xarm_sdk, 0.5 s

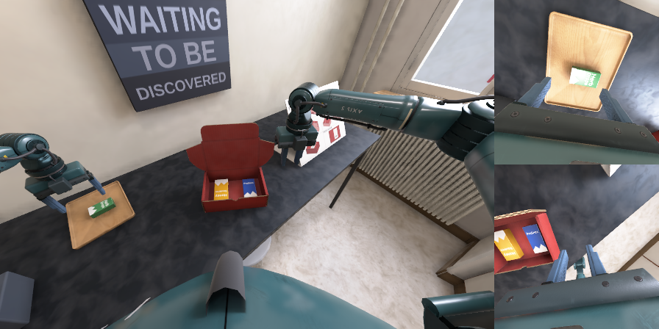R 513 -186 159, 1 -1 -100, 3 -100 1, 35. L 473 490 82, 0 0 -100, 61 -79 0, 92. Base. Camera 112 -7 519, 74 -6 -67, -9 -100 0
right.set_servo_cartesian([513.2, -185.7, 159.5, 179.4, -0.5, 1.8])
right.set_gripper_position(271)
left.set_servo_cartesian([472.5, 490.1, 82.5, 180.0, 0.2, 37.7])
left.set_gripper_position(713)
base.move(0.0, 0.0, 0.0)

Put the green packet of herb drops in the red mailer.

right.set_servo_cartesian([513.2, -185.8, 159.2, 179.4, -0.4, 1.8])
left.set_servo_cartesian([487.2, 475.6, 34.3, 179.9, 0.2, 39.1])
base.move(0.0, -0.1, 0.0)
